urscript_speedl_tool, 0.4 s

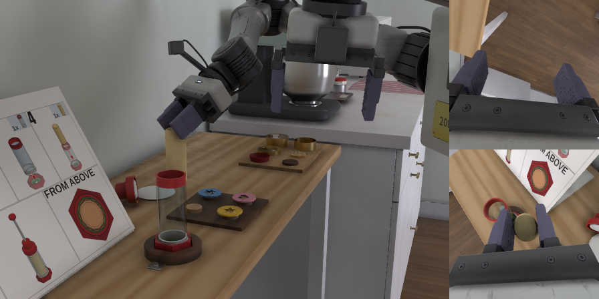R -91 228 952, -65 58 -49, -60 0 80, 33. L 113 126 634, -6 100 8, 99 7 -14, 94. Base. Camera 1312, 0 28 96, 100 1 0

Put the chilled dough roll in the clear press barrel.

speedl(in_tool([0.159, -0.121, -0.054, 0.00, 0.00, 0.00]), a=5) # right
rq_move(172) # right
speedl(in_tool([0.000, 0.000, 0.000, 0.00, 0.00, 0.00]), a=5) # left
rq_move(0) # left
set_base([0.000, 0.000, 0.000])
